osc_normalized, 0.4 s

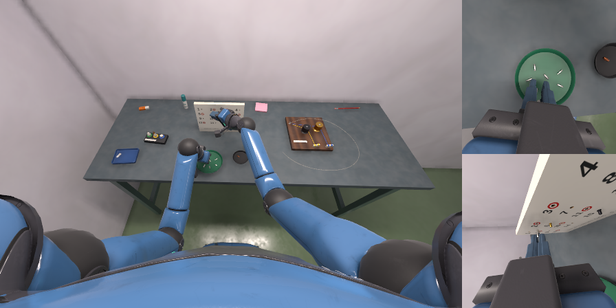R 719 105 170, 64 68 -36, 0 -46 -89, 4. L 536 146 44, 35 -9 -93, -25 -97 0, 14. Camera 101 2 759, 55 2 -83, 3 -100 0

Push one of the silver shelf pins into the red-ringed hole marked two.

[0.019, 0.001, -0.002, 0.000, 0.000, 0.000, 1.00, -0.008, 0.001, -0.023, 0.001, 0.000, 0.014, 0.71]
